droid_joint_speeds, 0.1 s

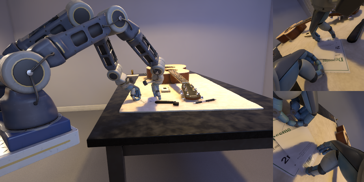R joints 1 58 -3 77 66 31 -117, 863 -87 775, 18 -10 -98, 56 83 2, 62, tips 12 2 104, 18 76 105, 3 77 105, -10 77 102. L joints -36 51 -28 108 -35 -19 79, 758 -26 763, 4 -26 -96, -98 -18 0, 0, tips 15 -33 91, 16 -44 92, 5 -37 53, -8 -34 49. Torso joints 459. Camera 76 -724 1033, 68 70 -21, 71 -70 -6

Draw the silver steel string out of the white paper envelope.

[0.00, 0.00, 0.00, 0.00, 0.00, 0.00, 0.00, 0.24, 0.000, 0.000, 0.000, 0.000, 0.000, 0.000, 0.000, 0.000, 0.000, 0.000, 0.000, 0.000, -0.07, -0.08, -0.12, 0.26, 0.08, -0.18, -0.11, 1.00, 0.000, 0.000, 0.000, 0.000, 0.000, 0.000, 0.000, 0.000, 0.018, 0.000, 0.000, 0.000, 0.000]
